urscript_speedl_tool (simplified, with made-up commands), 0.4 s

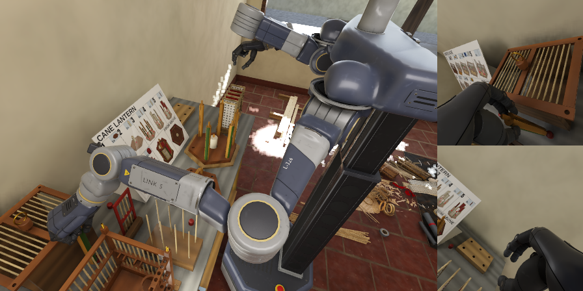R 135 399 1064, -36 93 4, -93 -36 10, 30, tips 15 24 124, 24 70 125, 6 69 125, -10 40 66, -21 39 60. L -291 542 280, -4 100 1, 86 3 52, 13, tips 14 -32 124, 23 -62 125, 6 -59 125, -10 -43 56, -22 -42 51. Base. Camera 735, 6 65 76, 100 -9 0

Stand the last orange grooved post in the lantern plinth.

right: speedl(in_tool([0.000, 0.000, 0.000, 0.00, 0.00, 0.00]), a=5)
right: rq_move(175)
right: set_thumb([0.000, 0.000, 0.000])
right: set_index([0.000, 0.000, 0.000])
right: set_middle([0.000, 0.000, 0.000])
right: set_ring([0.000, 0.000, 0.000])
right: set_little([0.000, 0.000, 0.000])
left: speedl(in_tool([0.030, 0.030, 0.001, 0.00, 0.00, 0.00]), a=5)
left: rq_move(255)
left: set_thumb([0.000, 0.000, 0.000])
left: set_index([0.000, 0.000, 0.000])
left: set_middle([0.000, 0.000, 0.000])
left: set_ring([0.000, 0.000, 0.000])
left: set_little([0.000, 0.000, 0.000])
set_base([0.000, 0.000, 0.000])
